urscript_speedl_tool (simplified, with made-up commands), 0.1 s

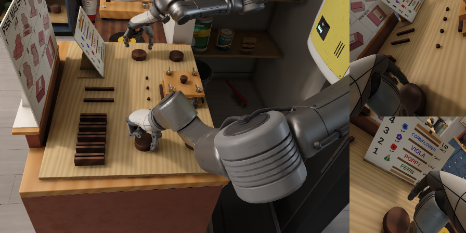R -71 665 1086, 0 100 0, -100 0 7, 48, tips 11 6 133, 16 94 135, 7 47 80, -11 43 71. L -15 704 626, 0 100 0, 78 0 -63, 37, tips 12 -11 134, 19 -80 135, 7 -49 67, -11 -46 60. Base. Camera 735, 8 69 72, 99 -11 0

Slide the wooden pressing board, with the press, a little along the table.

right: speedl(in_tool([0.000, 0.000, 0.000, 0.00, 0.00, 0.00]), a=5)
right: rq_move(140)
right: set_thumb([0.000, 0.000, 0.000])
right: set_index([0.000, 0.000, 0.000])
right: set_middle([0.000, 0.000, 0.000])
right: set_ring([0.000, 0.000, 0.000])
left: speedl(in_tool([0.000, 0.000, 0.000, 0.00, 0.00, 0.00]), a=5)
left: rq_move(201)
left: set_thumb([0.000, 0.000, 0.000])
left: set_index([0.000, 0.000, 0.000])
left: set_middle([0.000, 0.000, 0.000])
left: set_ring([0.000, 0.000, 0.000])
set_base([0.000, 0.000, 0.00])
